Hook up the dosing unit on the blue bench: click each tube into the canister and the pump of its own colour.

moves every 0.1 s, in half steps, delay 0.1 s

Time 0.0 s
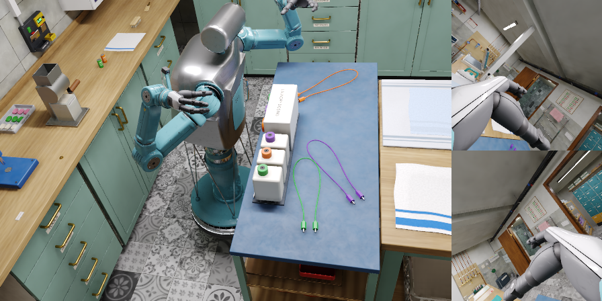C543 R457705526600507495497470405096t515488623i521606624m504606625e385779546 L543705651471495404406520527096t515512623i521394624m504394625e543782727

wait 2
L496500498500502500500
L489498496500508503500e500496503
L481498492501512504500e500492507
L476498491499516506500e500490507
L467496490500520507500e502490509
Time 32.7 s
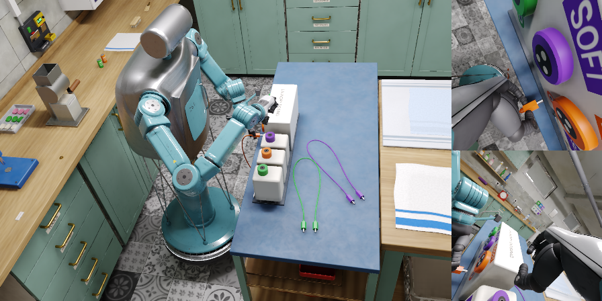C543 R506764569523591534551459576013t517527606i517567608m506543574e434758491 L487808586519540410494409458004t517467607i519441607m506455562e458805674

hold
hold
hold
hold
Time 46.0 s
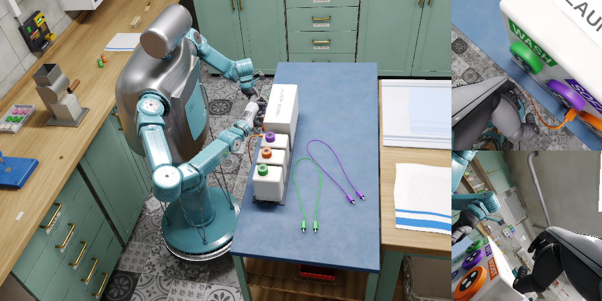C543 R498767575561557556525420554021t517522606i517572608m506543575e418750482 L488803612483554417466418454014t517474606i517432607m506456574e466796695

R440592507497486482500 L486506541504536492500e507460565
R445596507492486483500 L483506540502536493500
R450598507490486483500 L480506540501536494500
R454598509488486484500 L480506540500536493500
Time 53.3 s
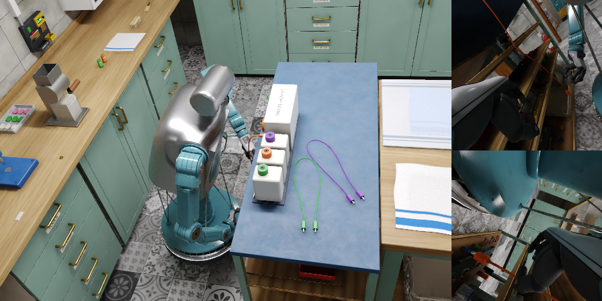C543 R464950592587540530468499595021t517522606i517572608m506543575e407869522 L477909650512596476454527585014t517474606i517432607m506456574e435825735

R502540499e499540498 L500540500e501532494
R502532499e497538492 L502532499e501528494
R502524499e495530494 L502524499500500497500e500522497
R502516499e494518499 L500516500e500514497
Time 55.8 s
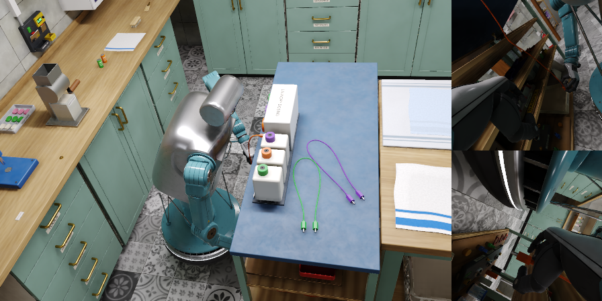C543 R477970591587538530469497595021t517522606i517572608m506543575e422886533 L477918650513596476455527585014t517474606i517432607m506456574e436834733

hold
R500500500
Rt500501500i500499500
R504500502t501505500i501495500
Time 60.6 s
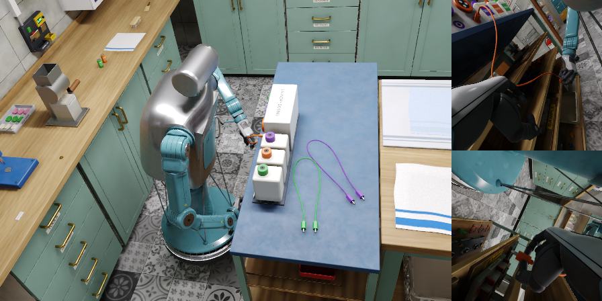C543 R474921591588537530469497595004t519532607i520558608m506545563e405848525 L477881650514596475455528585014t517474606i517432607m506456574e433805737

R498458501e495458506 L500458500e500462503
R498456501e495458506 L500456500e500460503
R500458500e496458508 L498458501e500462503
R500458500e496458505 L500458500e500462503
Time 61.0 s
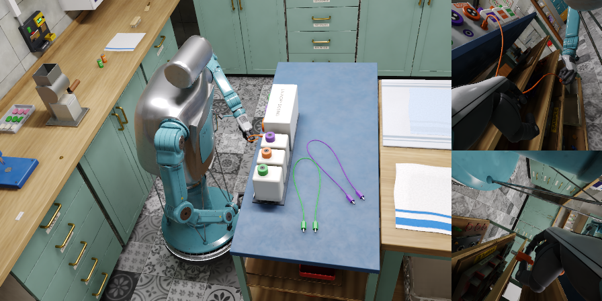C543 R474912591588537530469498595004t519532607i520558608m506545563e404839526 L477872650514596475455528585014t517474606i517432607m506456574e433797738

R500456500e496458505 L500458500e500462503
R500456500e496458505 L500456500e501460502
R500458500e496458508 L500458500e501460502
R499458498e495458506 L500458500e501460502
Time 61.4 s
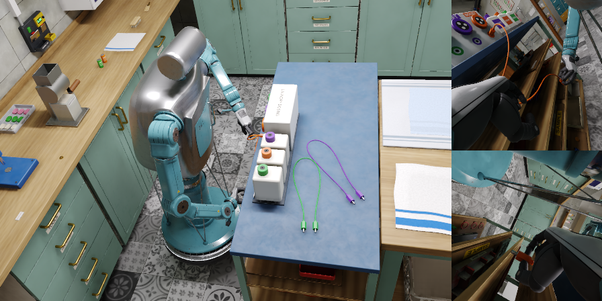C543 R474903591588537530469497595004t519532607i520558608m506545563e403830527 L477862650514596475455528585014t517474606i517432607m506456574e433789739

R499460498e498458507 L500460500e500462500
R500458500e498458507 L500458500e498460501
R500456500e498458507 L500456500e500460503
R498458501e496458508 L498458501e501460502
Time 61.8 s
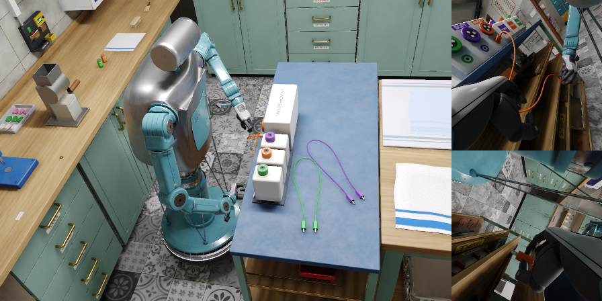C543 R474894591588537530469497595004t519532607i520558608m506545563e402821528 L477854650514596475455528585014t517474606i517432607m506456574e433780739

R498460501t502511492i500490496e497458510 L498460501501500502500e501460502
R498464501e500460513 L500464500e502462499
R499470498e503460518 L500470500e500466497
R500478500501500502500e501472514 L500476500e499474498
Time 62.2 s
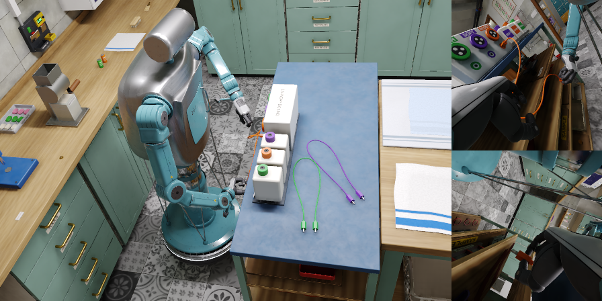C543 R474886591588537530469497595004t520533606i519559608m506545563e402812530 L477846650513596476455528585014t517474606i517432607m506456574e433772739

R500486500e500484507 L500486500e500484500
Re498496501 Le501494502
R500498500
hold
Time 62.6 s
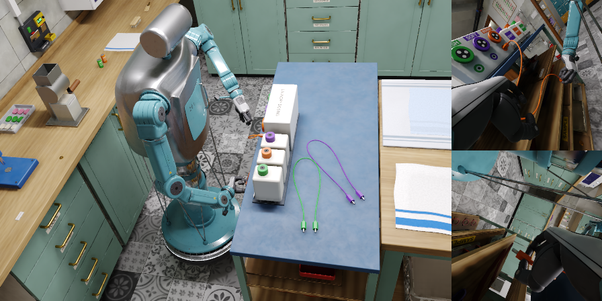C543 R474884591587538530469497595004t521533606i519559609m506545563e402807532 L477843650513596476455528585014t517474606i517432607m506456574e433768739

Rt499510494
hold
hold
hold
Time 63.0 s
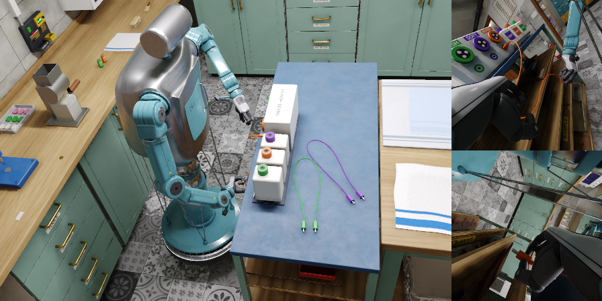C543 R474883591587538530469497595004t520533606i519559609m506545563e402807532 L477843650513596476455528585014t517474606i517432607m506456574e433768739

hold
hold
hold
hold
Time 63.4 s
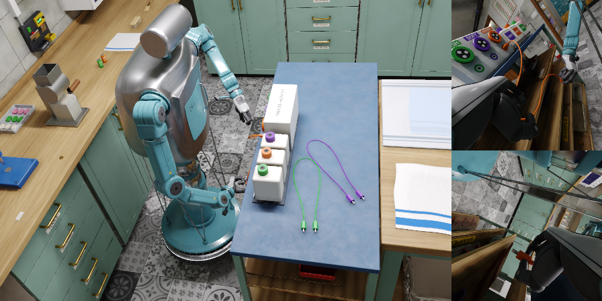C543 R474883591587538530469497595004t520533606i519559609m506545563e402807532 L477843650513596476455528585014t517474606i517432607m506456574e433768739

hold
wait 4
R502492499497500500500 L501496502501502502500
R500482497i501489494 L501494502501504504500
R491468494496500498500 L501490502501506504500
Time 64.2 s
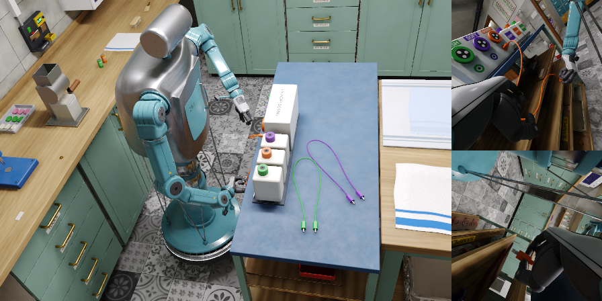C543 R474883591588538530469497595004t520533606i519559609m506545563e401807532 L477843650513596476455527585014t517474606i517432607m506456574e434768739

R482456493494502499500 L502488503502508506500
R476452488493504500500t499511494i502487493 L502484503502510506500
R474452485493506500500t499513492i503485491 L506482505500510507500
R471452482493506500500t500516491i504483490 L506480505500510507500
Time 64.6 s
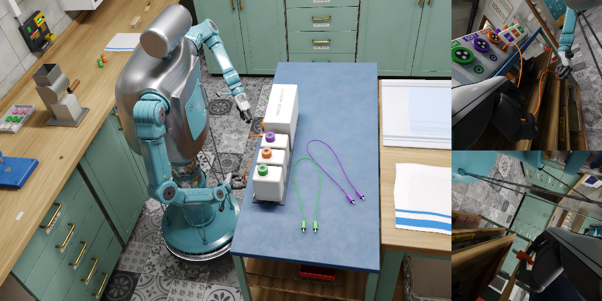C543 R471875589588539527470502595004t520533606i518559609m506545563e395804523 L477840651508597477459524588014t517474606i517432607m506456574e441762740

R470452480491504502500t501518489i504481488 L509478506499508506500
R472452479491502504500t502520488i504480487 L511474504499508506500
R475450477491500504500t502522486i505478485 L514472505499508506500
R481450474491496504500t502519488i504481488m500501499 L519466506501508504500
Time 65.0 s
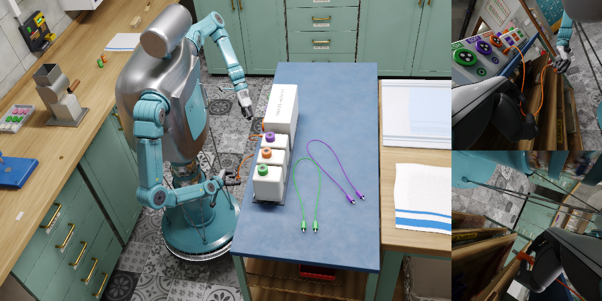C543 R464865585588543521473507596003t518533606i518559608m506545563e389797512 L479836652502597476463523590014t517474606i517432607m506456574e450754741

R483448475491494504500t501515491i503485491 L521462504499506506500
R488446474494492505500t500511493i502488494 L525456503498506504500
R491442472494490505500t500509494i502489495 L531450501495506504500
R495440471494488505500 L538440501494506502500
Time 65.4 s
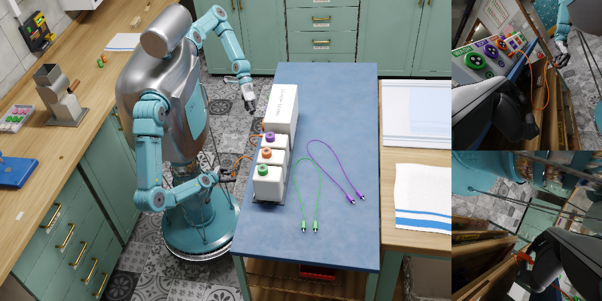C543 R460854579585547522469512594004t518533606i518559608m506546562e393786499 L483828653497597476467522592014t517474606i517432607m506456574e453747741

R500438470496488505500t501511493i503488493 L544434502496504501500
R506436465498488504500 L547428502496502501500
R511432462500488503500 L550426503494502499500
R517426457501488504500t501513492i499486492m500500501 L550424503496500498500
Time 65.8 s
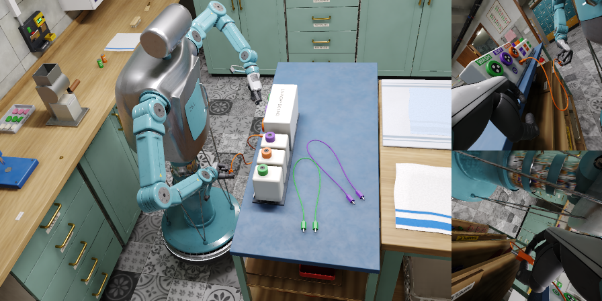C543 R460841573582551527461515591004t518533606i522559608m506546562e402770487 L492814653496596473470525592014t517474606i517432607m506456574e453742742

R525422453502490503500t502516490i499484491 L550426503498498497500
R533418450502492503500t503518488i499482489 L548426504499496496500
R535414451504494502500t504520487i500480487 L547426502499494496500
R538412454506496501500t504522485i503478485e473438488 L546426501501492494500
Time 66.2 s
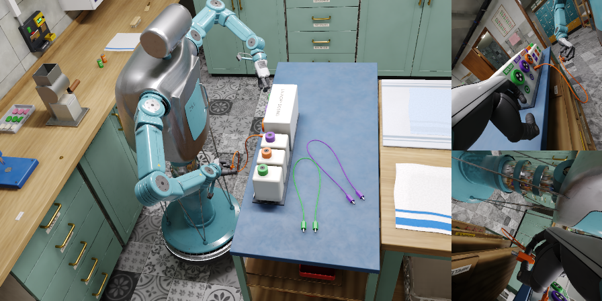C543 R464825563578553533454512588004t517533606i520559608m506546563e406750480 L503798654498596471470527591014t517474606i517432607m506456574e453739742

R537412457507498500500i504478485e458458491 L544426492501492494500
R539410458508500497500e456472495 L539426478501494494500
R538410461506500495500 L535430463501496494500
R536410465508500494500 L531440449498498494500
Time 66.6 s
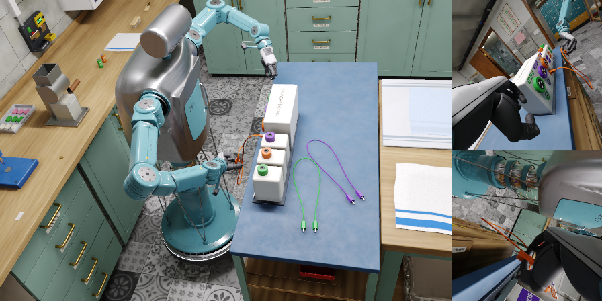C543 R472806554578551537453508588003t518534606i519559608m506546563e399740479 L512782652503596471466528590014t517474606i517432607m506456574e456740741

R536408468508500494500 L528450434496500495500
R535406471508500491500 L524458426496502495500
R535406473508500491500 L524460422496502495500
R536406475507500490500 L524462422496500495500
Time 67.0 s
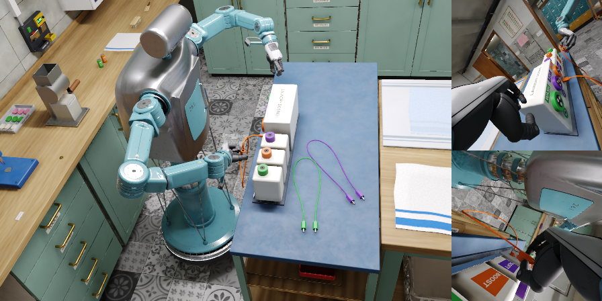C543 R479786547580546540453506588003t518534606i519559608m506546563e393737479 L518771639507595470467530589014t517474606i517432607m506456574e469747733

R540410480506502488500 L521462422496498495500
R554428482505504484500 L519460423
R565452483501506482500 L516460425498498497500e556492438
R563486487499510486500 L515464436499498496500
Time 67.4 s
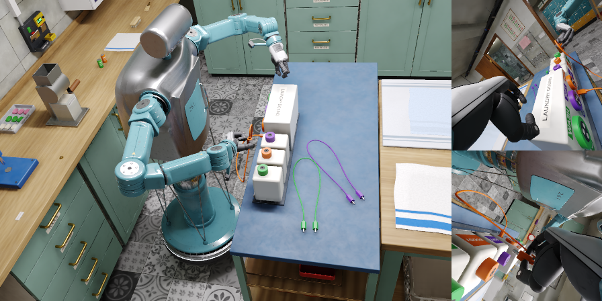C543 R488767542584537540454506589003t518534606i519559608m506546563e395735479 L523762622509594468467533589014t517474606i517432607m506456574e483750720

R551512491500514490500 L510470450499498496500
R531520494501512494500 L505480466
R518514497500508497500 L502488479
R507508500t503518488i504481488m500500499 L501494492
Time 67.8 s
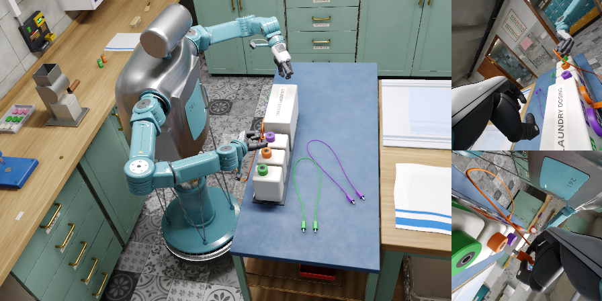C543 R500767540589530534462509592003t518534606i519559608m506546563e401734479 L525756611511594468467534588014t517474606i517432607m506456574e491748710

Rt502514491i503484491m500500498
Rt501510494i502488494 L500500500
Rt500509495i502489495m500500499
Rm500500501 L500500500
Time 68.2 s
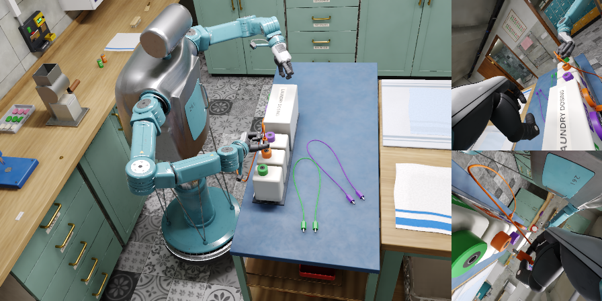C543 R501768539590530532464510593004t519534606i518559608m506546561e402734479 L525755610512594468467534588014t517474606i517432607m506456574e491748709

R500504500503500500500
R500514500507500500500 L500500500500498500500
R500518500507500500500 L500500500
R500516500504500499500
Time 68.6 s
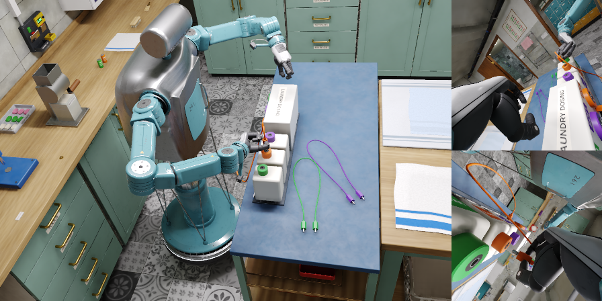C543 R501769540590529533464507593004t518533607i518559608m506546562e402735479 L525755610512594468467534588014t517474606i517432607m506456574e491748709

R500512500
R500510500
R500510500
R500510500
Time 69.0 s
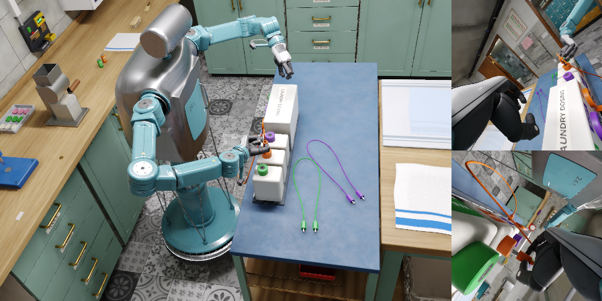C543 R501772539590528534464506593004t518533607i518559608m506546562e403736479 L525755610512594468466534588014t517474606i517432607m506456574e491748709

R500508500
Rt501511493i502488493
Rt502513492i503486492
Rt502516490i503484490
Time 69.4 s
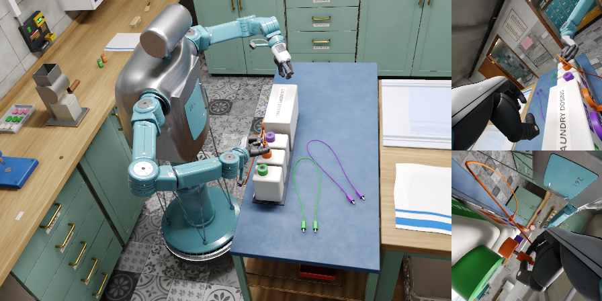C543 R500773540590528534464506593004t518533606i518559608m506546562e403737479 L525755610512594468466534588014t517474606i517432607m506456574e491748709

Rt503518489i504482489
R502506499t503522486i505478486
R502514496501500502500t503523485i504477485
R502522496
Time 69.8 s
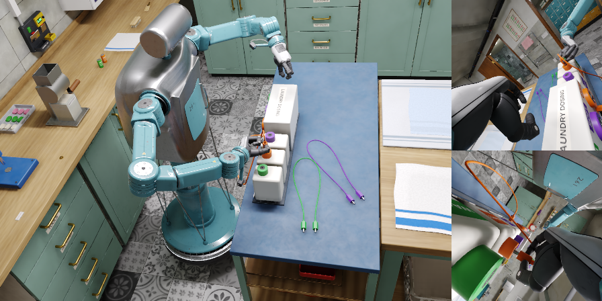C543 R501773540590528534464506593004t518533606i519559608m506546562e403737479 L525755610512594468466534588014t517474606i517432607m506456574e491748709

R502528496504500502500i505477484
R502528493507502502500
R503532490505502504500
R503532490502500503500
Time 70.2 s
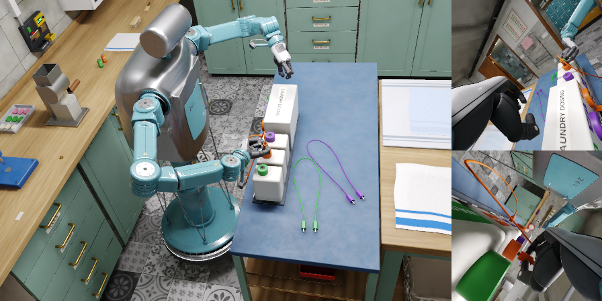C543 R501776540590527534463503593003t515535605i518559608m506546562e404738479 L525755610512594468466534588014t517474606i517432607m506456574e491748709

R504532489502500503500
R506532491
hold
R505524494
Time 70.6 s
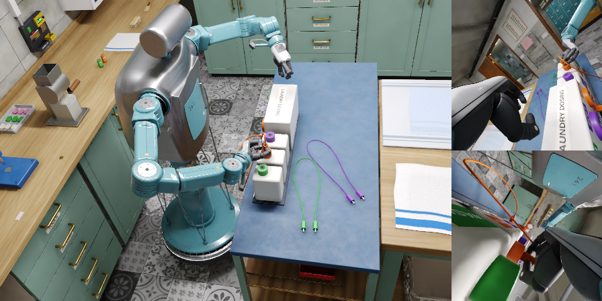C543 R501777539589528536463500593002t513536604i518560608m506546562e405739479 L525755610512594468466534588014t517474606i517432607m506456574e491748709

hold
Rt507520488i506476483
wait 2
R504516495e506496501
R502508496
